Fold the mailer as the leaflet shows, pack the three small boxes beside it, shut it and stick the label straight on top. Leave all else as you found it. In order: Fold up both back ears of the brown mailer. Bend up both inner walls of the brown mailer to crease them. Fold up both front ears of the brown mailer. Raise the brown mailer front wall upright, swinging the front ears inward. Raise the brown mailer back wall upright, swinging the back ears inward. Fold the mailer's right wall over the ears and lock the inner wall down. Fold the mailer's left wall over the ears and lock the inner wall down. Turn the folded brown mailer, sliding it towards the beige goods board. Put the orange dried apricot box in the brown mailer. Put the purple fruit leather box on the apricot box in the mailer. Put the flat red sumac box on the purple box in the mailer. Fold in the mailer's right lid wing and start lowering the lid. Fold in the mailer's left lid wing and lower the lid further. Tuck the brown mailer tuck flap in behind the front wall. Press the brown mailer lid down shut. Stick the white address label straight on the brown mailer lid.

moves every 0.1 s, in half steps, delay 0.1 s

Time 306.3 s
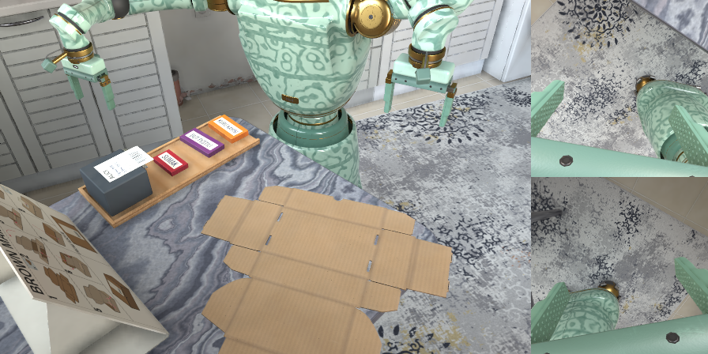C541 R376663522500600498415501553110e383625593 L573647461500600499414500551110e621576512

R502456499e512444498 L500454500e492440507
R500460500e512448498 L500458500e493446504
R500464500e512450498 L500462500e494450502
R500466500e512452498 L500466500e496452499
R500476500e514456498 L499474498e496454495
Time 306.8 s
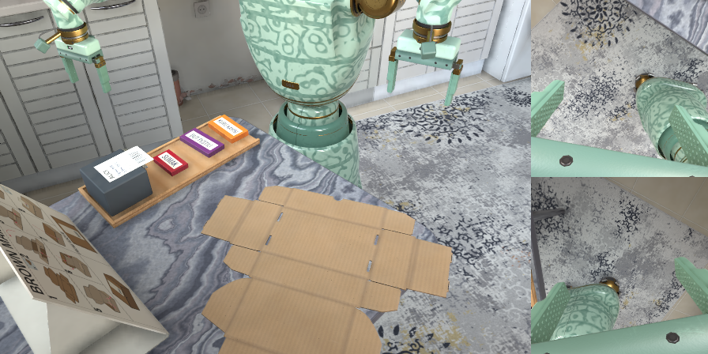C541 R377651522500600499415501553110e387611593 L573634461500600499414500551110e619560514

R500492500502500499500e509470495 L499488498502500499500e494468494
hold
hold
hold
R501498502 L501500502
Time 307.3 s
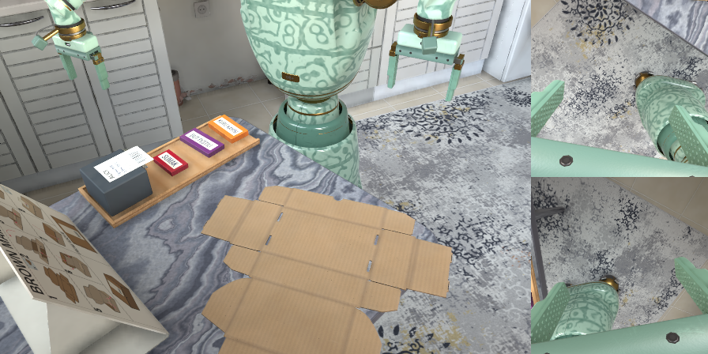C541 R376649522501600500415501553110e388605593 L573632460500600500414500551110e618554512

hold
B501501501
B504503503
B507507506
B509510508
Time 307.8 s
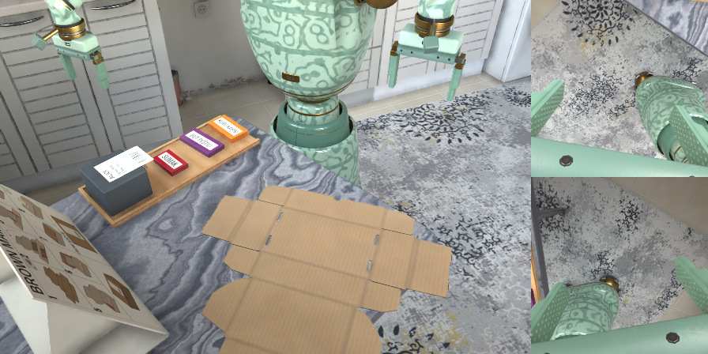C541 R377649520501600499415501552110e388605591 L573632460500600500414500551110e618554511

B512513510
B515515513
B518518515
B520520517
B522522518
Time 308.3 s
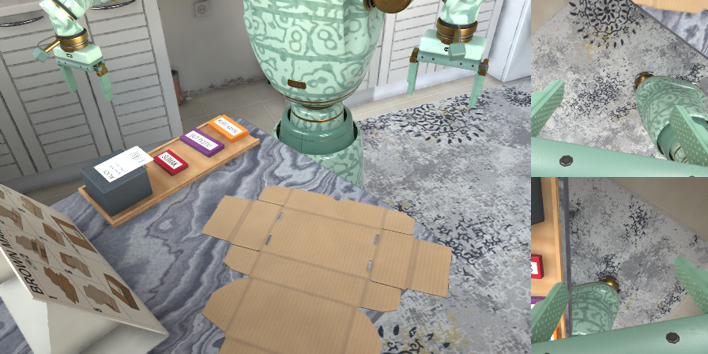C541 R383649503501600499412501548110e391605576 L582632451500600500412500547110e624554506

B524523519
B524524520
B525525521
B525526521
B525526521
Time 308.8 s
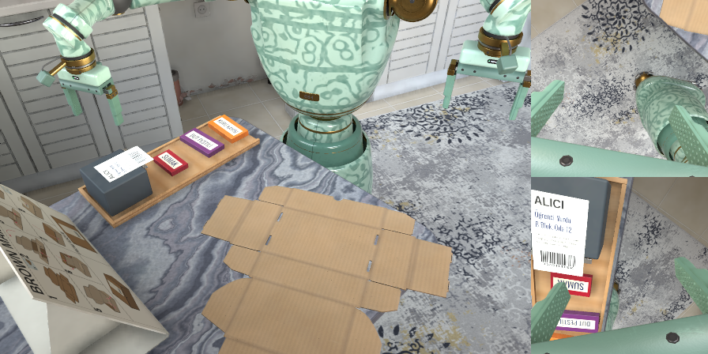C541 R395649476501600500409501542110e398605550 L597632438500600500409500540110e635554496

B525526522
L501502502 B524524521
B524523520
B522522518
B520520517
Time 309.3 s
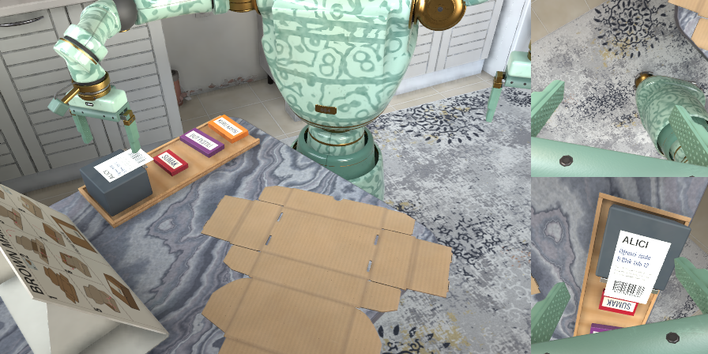C541 R409649448501600500406501535110e406605522 L614632426500600500406500533110e647554487

B518518515
B516516513
B513513510
B510510508
B507507506
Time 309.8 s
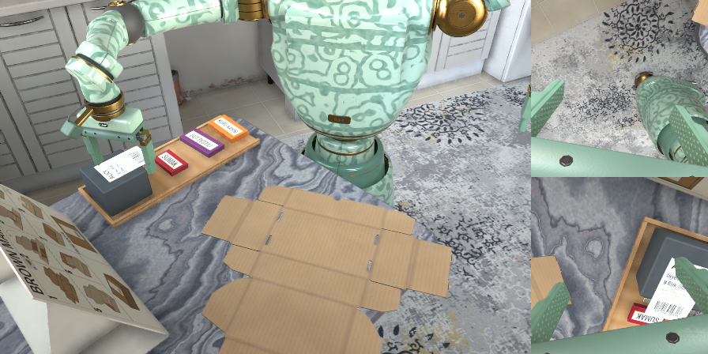C541 R420649431501600500405501530110e414605504 L625632419500600500404500529110e656554480

B504504504
hold
hold
hold
hold
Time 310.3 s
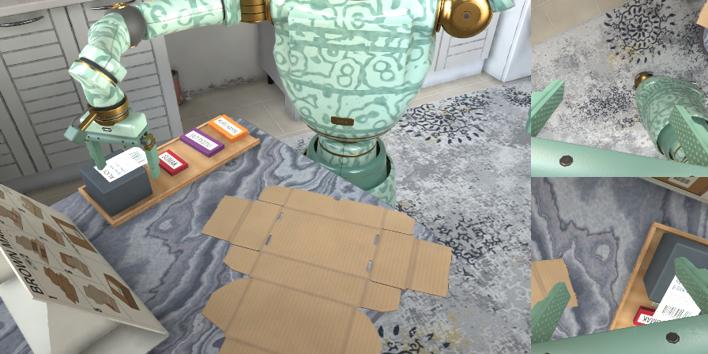C541 R422649428501600500404501530110e416605499 L627632418500600500404500528110e658554479

hold
hold
L505504503500498500500
L511508503501496502500e513512507
L520514504501492502500e526526509
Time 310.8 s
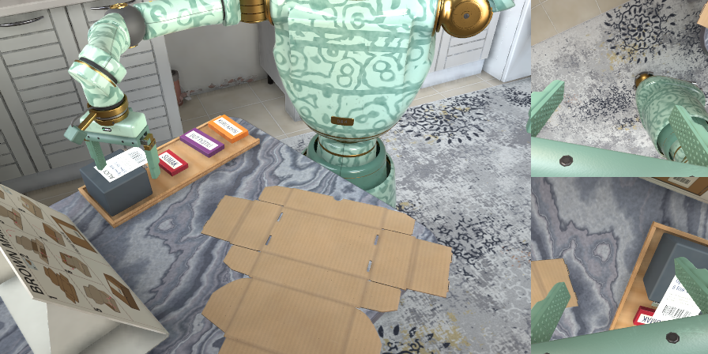C541 R422649428501600500404501530110e416605499 L628632418499600500404499527110e659555480

L526520504501490504500e535538510
L528526504502488506500e538550509
L523534501503486510500e542564506
L516540497505484511500e542576500
L508544493507484515500e542590493
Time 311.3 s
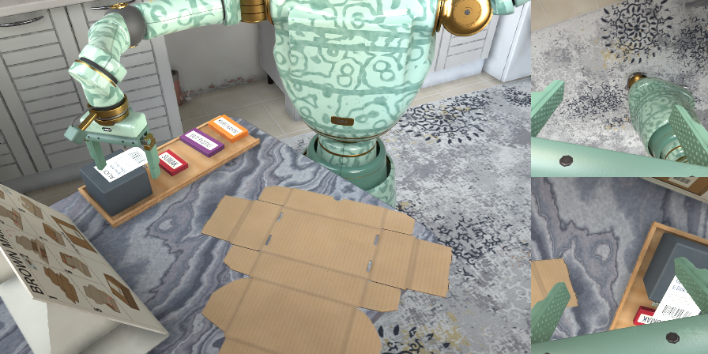C541 R422649428501600500404501530110e416605499 L634639419494600502402493517110e668566481

L499552490509486514500e536600482
L487558485509488514500e527608473
L471564482510490513500e516616464
L457564476510494512500e500618448
L441562470511500509500e484614436
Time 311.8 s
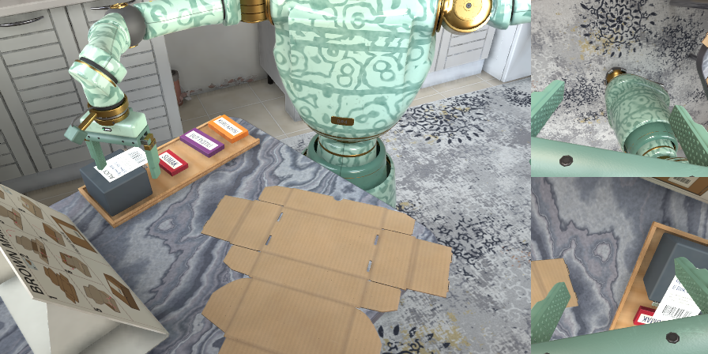C541 R422649428501600500404501530110e416605499 L629654414479597510402479504110e675600472

L424558465508504506500
L408548461507508502500
L395540459504510501500
L386526458501514497500
L381514460496516495500
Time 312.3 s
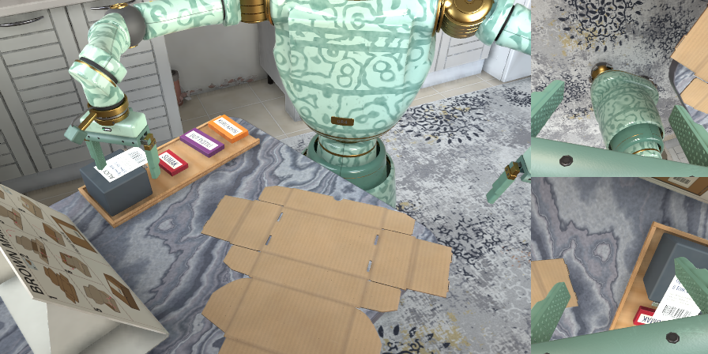C541 R422649428501600500404501530110e416605499 L608666405478596518403476508110e665622456

L380500464493516492500
L383490467490516488500e403514423
L389482472486516488500e401506432
L396478476484516488500e404496442
L408474480484514488500e414488451
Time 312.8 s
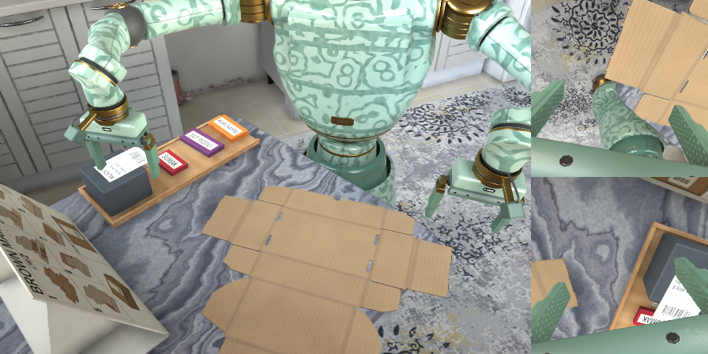C541 R422649428501600500404501530110e416605499 L577664397490599514404487524110e640630435

L418474486484512490500e423482461
L429476488485512492500e434482470
L447478491487508493500e447482479
L461484495490506495500e462484485
L477490499e479488492
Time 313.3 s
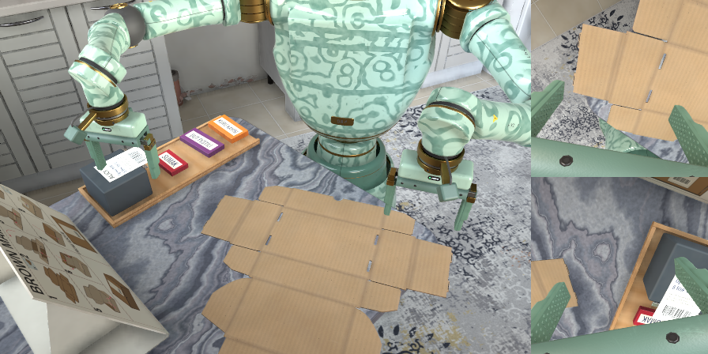C541 R422649428501600500404501530110e416605499 L559657393499600502406499535110e621627426

L492496500497502499500
hold
hold
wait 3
L501504502
hold
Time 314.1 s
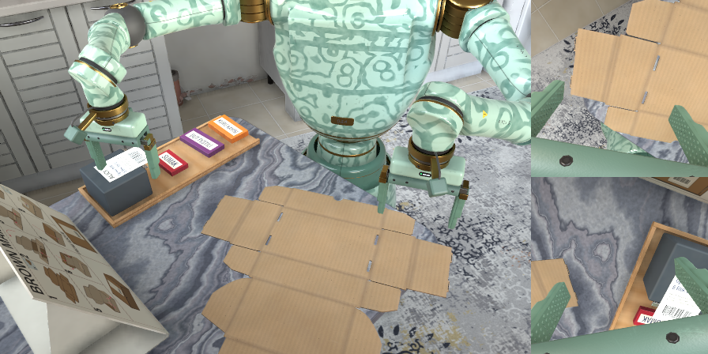C541 R422649428501600500404501530110e416605499 L557656393500600500407500536110e618626425

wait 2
R503502501
R520506496503500501500
R555512489e513512475
R597518480505500503500e527524452
R631524478506502505500e541540437
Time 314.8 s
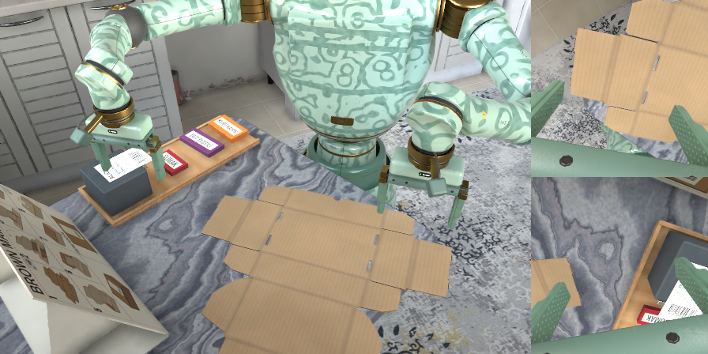C541 R427650427500600501404500530110e417606497 L557656393500600500407500536110e618626425

R655526481504502505500e553550429
R665526491501504502500e561558433
R656520497497506499500e563558441
R637514501494508495500e560552452
R604508505494508495500e548542466
